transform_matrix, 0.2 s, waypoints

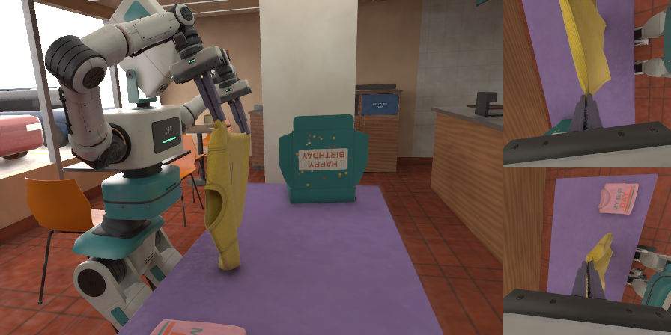R 378 -181 449, 34 0 -94, -94 0 -34, 4. L 374 133 369, 31 0 -95, -95 -1 -31, 3. Base. Camera 644 -1042 529, -20 95 -23, 98 20 -4
right matrix: 0.001 -0.939 0.343 0.378 -1.000 -0.001 0.001 -0.181 0.000 -0.343 -0.939 0.449; gripper: 0.004
left matrix: 0.005 -0.951 0.309 0.374 -1.000 -0.005 0.002 0.133 0.000 -0.309 -0.951 0.369; gripper: 0.003
base: 0.000 0.000 0.000

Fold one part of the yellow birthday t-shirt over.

right matrix: 0.002 -0.938 0.345 0.411 -1.000 -0.002 0.002 -0.180 -0.001 -0.345 -0.938 0.423; gripper: 0.005
left matrix: 0.004 -0.950 0.313 0.408 -1.000 -0.004 0.003 0.133 -0.001 -0.313 -0.950 0.343; gripper: 0.000
